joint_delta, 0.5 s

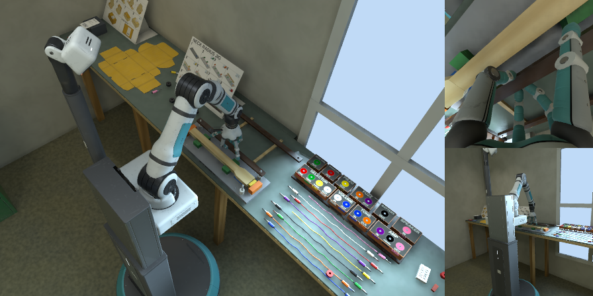R joints -11 33 111 1 35 10, 544 100 79, 0 1 -100, 100 0 0, 24, tips 0 -21 146, 100 -32 140, 11 16 145, -11 16 145, -89 -29 145. Torso joints 754. Base. Camera -273 -658 1446, 44 44 -78, 73 -68 3

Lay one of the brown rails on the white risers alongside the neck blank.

R500505501500494499485t500529481i500500500m506478491r493479491l500500500 B500500500
